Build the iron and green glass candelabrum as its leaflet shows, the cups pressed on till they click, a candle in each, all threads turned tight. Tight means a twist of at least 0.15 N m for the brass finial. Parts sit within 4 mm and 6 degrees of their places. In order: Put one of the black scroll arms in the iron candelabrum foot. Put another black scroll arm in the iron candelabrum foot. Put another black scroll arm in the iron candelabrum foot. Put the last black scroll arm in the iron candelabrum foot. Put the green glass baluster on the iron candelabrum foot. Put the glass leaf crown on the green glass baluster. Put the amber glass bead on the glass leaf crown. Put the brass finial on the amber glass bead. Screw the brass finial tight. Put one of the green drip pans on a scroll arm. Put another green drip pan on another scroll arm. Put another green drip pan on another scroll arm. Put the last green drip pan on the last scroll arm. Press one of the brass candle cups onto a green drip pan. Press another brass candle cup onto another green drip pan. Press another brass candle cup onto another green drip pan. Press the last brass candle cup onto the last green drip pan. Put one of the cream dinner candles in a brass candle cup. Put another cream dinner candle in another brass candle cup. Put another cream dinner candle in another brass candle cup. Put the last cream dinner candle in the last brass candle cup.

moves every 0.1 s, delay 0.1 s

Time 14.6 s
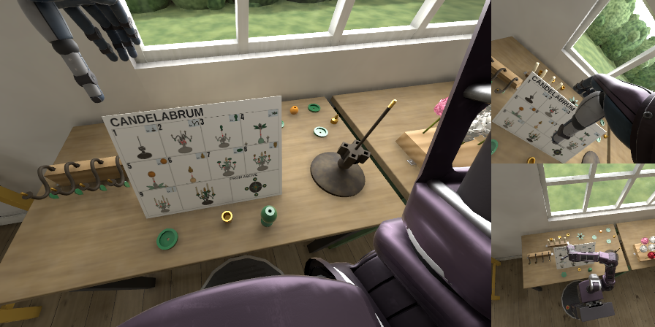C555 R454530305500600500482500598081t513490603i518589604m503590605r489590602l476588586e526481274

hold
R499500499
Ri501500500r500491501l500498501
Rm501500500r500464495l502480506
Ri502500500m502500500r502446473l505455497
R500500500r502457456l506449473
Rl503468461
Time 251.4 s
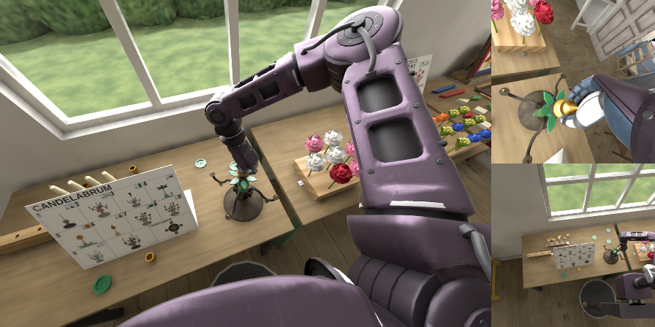C555 R496613326478596516577527442032t513517605i520561605m505562606r492534556l482533550e540531317

R499499498501504500500
R499499499500507500500t500503500i500495500m500494500
R499500499500509500500t500503499i500498499m500499499
R499500498500518500500t501510498i500496499m500496498r500500499l500500499e501499500
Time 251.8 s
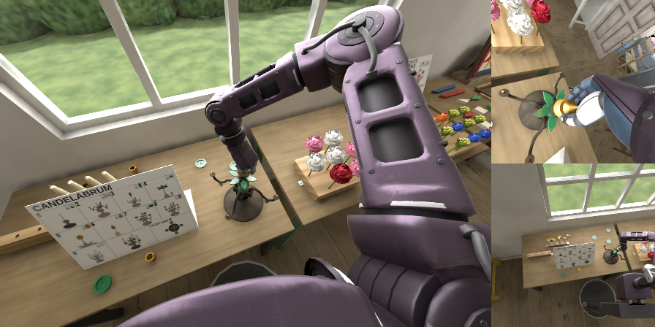C555 R496613326479596517574527439025t513519605i520557606m505556606r492534556l482533550e540531317

R498500497501536500500t502518495i499493498m500493497r500500497l500500498
R497499497501553500500t503522493i499491497m500491496e509499499
R497500497500562500500l500500498
R497499498500564500500t503522493i499491497m500490496r500500498l500500498e521505499
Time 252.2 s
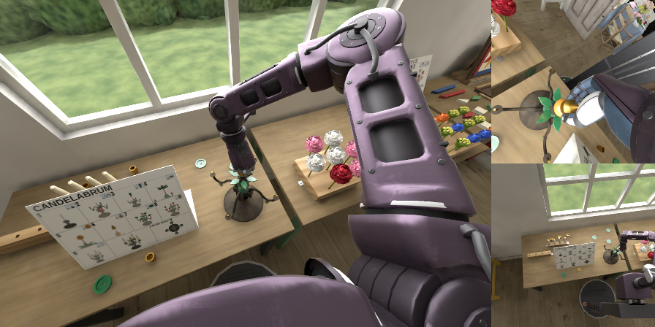C555 R496613326485596523551528419022t512521604i520556605m505556605r492534554l482533549e542531317

R497499498500564500500r500500498e528510499
R498499499501564500500r500500498l500500498e531511498
R498499499501565500500t503521493i498491498r500500498
R498499500501564500500e526501494
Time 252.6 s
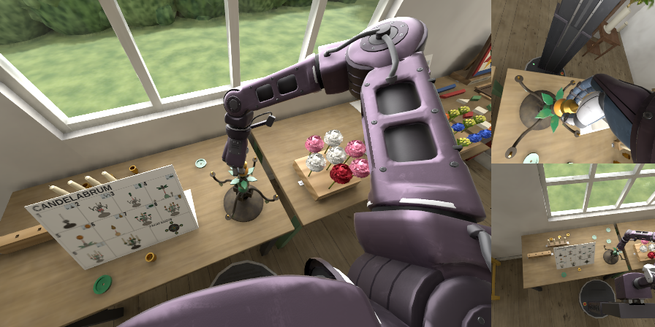C555 R496613326511596525464527411022t512521604i520555605m506556605r492534551l482533546e551534316

R498499500501564500500r500500498l500501498e525499493
R499499500501564500500e523499493
R499499501501562500500
R500500500501560500500t505521493m499489496r500501498l500501499e505484494
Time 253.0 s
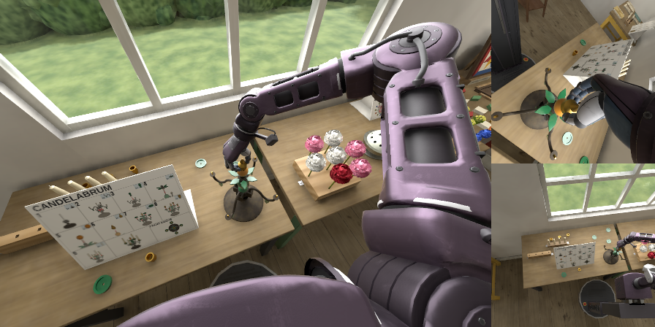C555 R496613326527596508409528468022t512522604i520556605m506556605r492534549l482534544e560534314

R500500500501557500500e506497497
R500500500501556499500e514513499
R501500500501558499500
R501500500501562499500r499501499
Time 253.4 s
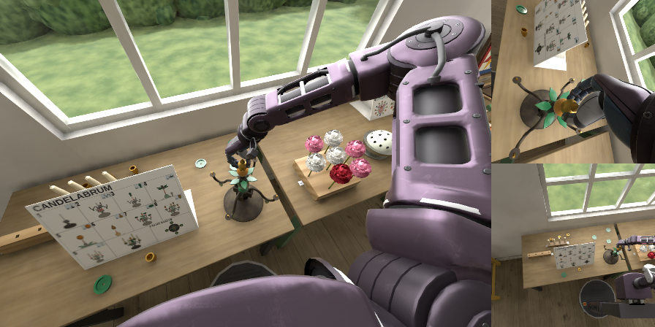C555 R496613326525596487413528541022t513522604i520556605m505556605r492535547l482535543e563533313

R501499499501564499500
R502499499501565499500
R502500499501564499500t502520494i499489497r500501500e477499507
R502500498501564499500e468486506
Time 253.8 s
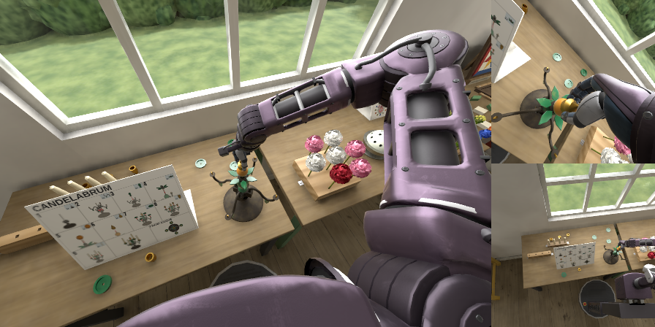C555 R496613326508596472472529592022t514522604i520556605m505556605r491536547l482535543e561536314

R502499498501564499500e460475503
R501499497501564499500e459474500
R501499497500565499500e460477498
R501499497500563499500e468485498
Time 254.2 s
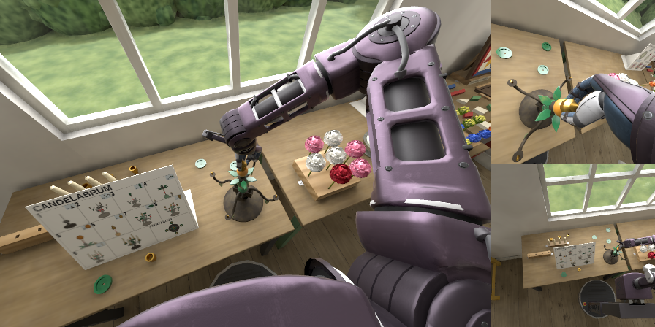C555 R496614326485596476550528582021t514522604i520556605m505556605r491536547l482535543e548529316

R501499497500546499500
hold
R500499499500505500500t501521493i498490497
hold
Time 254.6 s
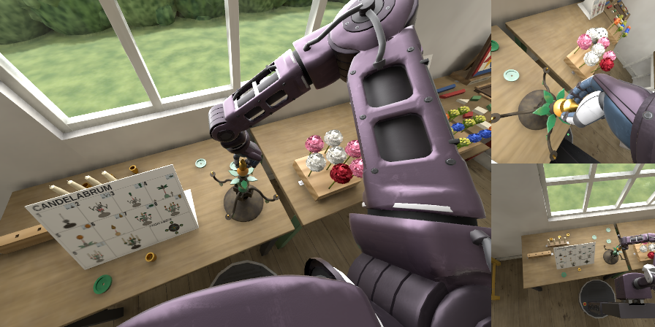C555 R497613326475596489589527538021t514522605i520556605m505556605r491536547l482535543e540525315

hold
R500499499500498500500t500513496i499494498m500494498
R500499499500496500500t500502500i500499500m500499500
R500499499500493500500t500498500i500502500m500502500
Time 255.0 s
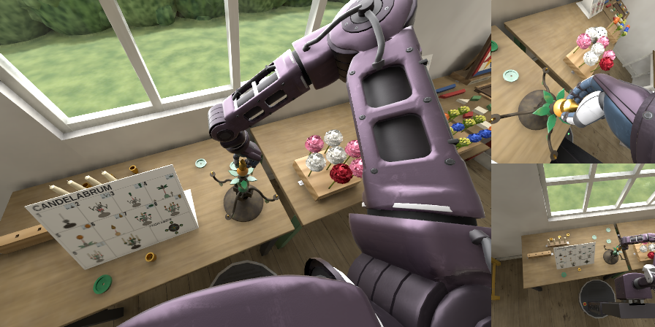C555 R496613326475596489589527538021t514522605i520556605m505555605r491536547l482535543e540525316

R499499499500488500500t500497500i500504500m500504500
R498499500500470501500t500496500i500505500m500505500
R498500500500451501500e513494497
R498500500499438500500r500500501l500500501e522498498
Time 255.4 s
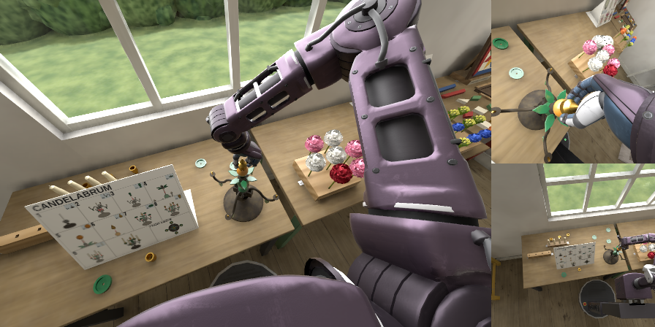C555 R496613326478596484580527554029t514518605i520559605m505559605r491536547l482535543e541525315

R497500499499435500500t499500500r500500503l501498504e530508499
R496499499500436500500m500501500r500499504l500499503e541523501
R496500499500435500500r500498506l500498504e541524499
R497500499500436500500l500499503e532514496
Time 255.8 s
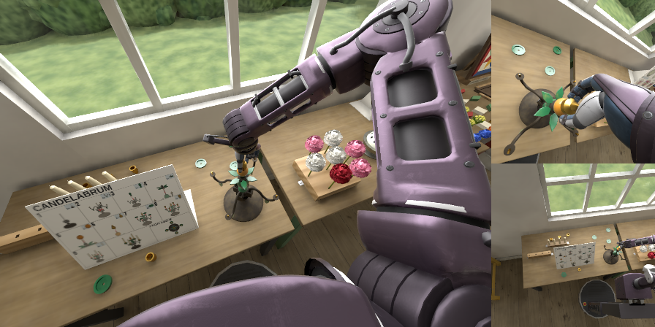C555 R496613326497596472514528595033t513516605i520561605m505561605r492536550l482534546e551528315

R497500498499436501500e526513495
R497499497499435501500r500500502
R497499497499435501500l501500501
R498500498500436501500
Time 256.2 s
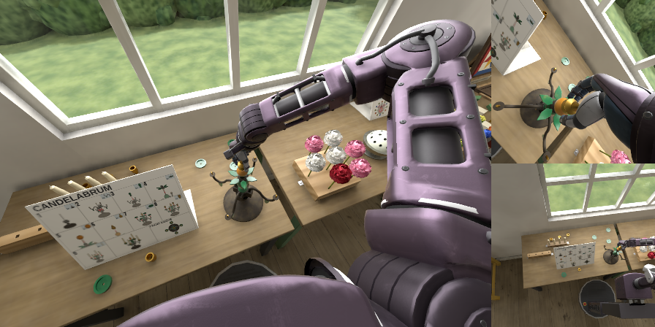C555 R496614326519596478438529573033t513516605i520561605m505562605r492534554l482533549e562533313

R498500497500438500500e507518501
R498500497500437500500
R500500496500435500500
R500499496499434501500
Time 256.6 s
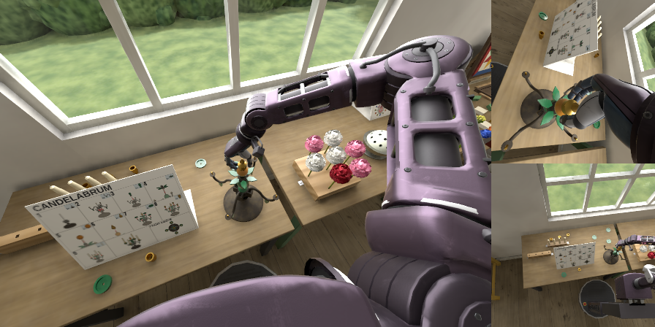C555 R496613326529596499404529503033t513516605i520561605m505562605r492534555l482533550e564538314

R500499496499435501500e485515507
R500500497499435500500e481507507
R501500498500435500500e477501507
R501500498500434500500e471488506
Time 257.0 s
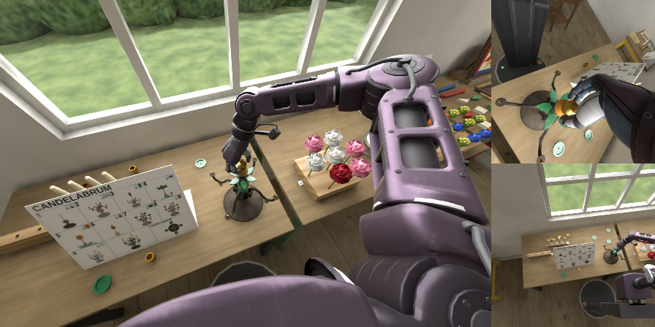C555 R496613326521596517427527437033t513516605i520561605m505562605r492534555l482533550e559544316

R501499498500435500500e467476504
R502499499500435500500e466472502
R502499499500435500500e467474500
R502499500500435500500e470476498
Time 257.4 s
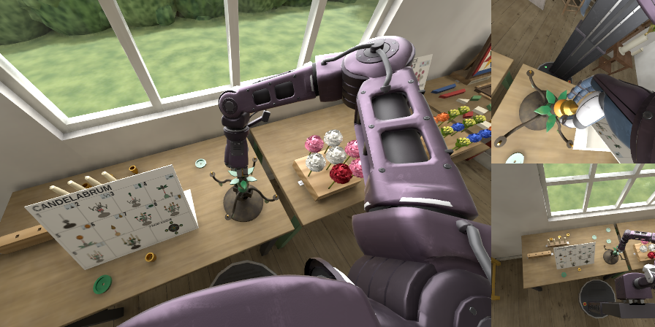C555 R496613326497596527510527404033t513516605i520561605m505562605r492534555l482533550e548538318

R501499500500438500500e479482497
R501499500500457500500
R500500499500479499500
hold
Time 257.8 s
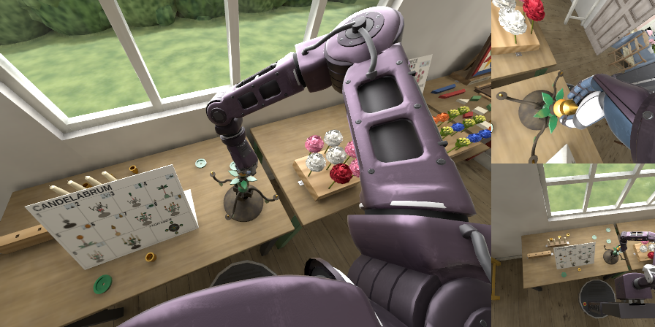C555 R496613326480596518571528435033t513516605i520561605m505562605r492534555l482533550e540531317

R499500499500500500500
hold
hold
R499499499500503500500t499506500i500495500m500495500
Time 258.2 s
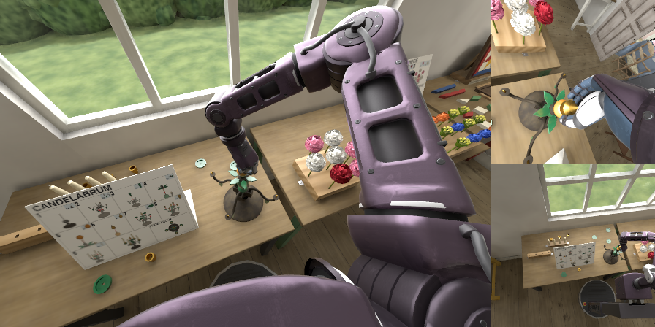C555 R496613326478596516577527442033t513516605i520561605m505562605r492534555l482533550e540531317

R499499499500506500500
R499499498500509500500t500506500i500495500m500495500
R499500498500513500500t500502499
R498500497500530500500t501510498i499497499m500497499e503500500
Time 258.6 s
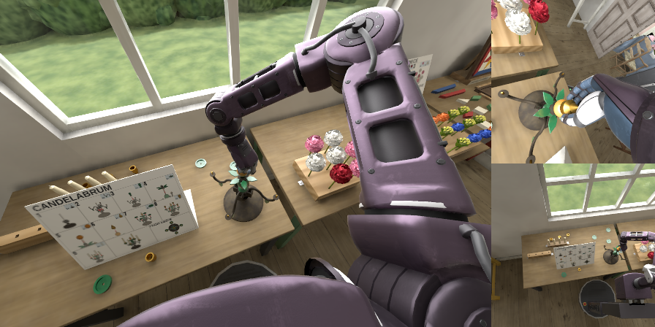C555 R496613326479596517573527437025t512519605i520557605m505557605r492534555l482533550e541531317

R498500497501549500500t502518495i499493498m500494498r500500497l500500498
R497500497501561499500t503523492i499491497m500492496e511499499
R497500498500565500500t504522493
R497499498500565500500t505522493i498491498m500491497r500500498l501500498e527510499
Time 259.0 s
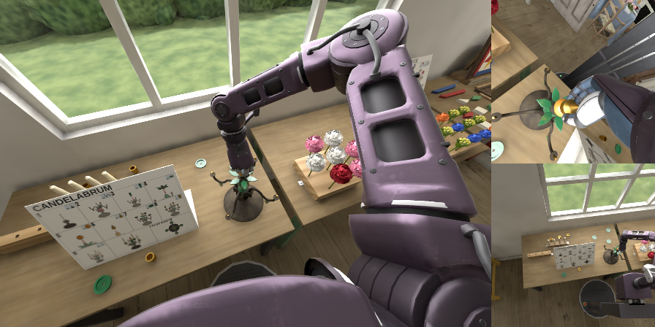C555 R496613326492596526531528409021t511521604i520555605m505556605r492534553l482533548e543531317

R498499498501565500500r500500498
R498499499501565500500r500500498l501501498e531507496
R498499499501566500500r500500498l500500498
R498500500501565500500e526502494
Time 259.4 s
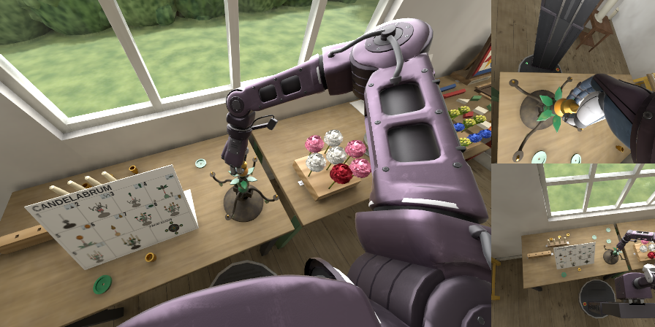C555 R496613326512596525461528412021t511522604i520556605m505556605r492534551l483533546e552534316

R499500500501564500500i499490497r500500498l500500498e524504494
R499500500501562500500
R500500500501561500500e507485494
R500500500501559500500t506521493m500490496r500501499l500501499e506493496
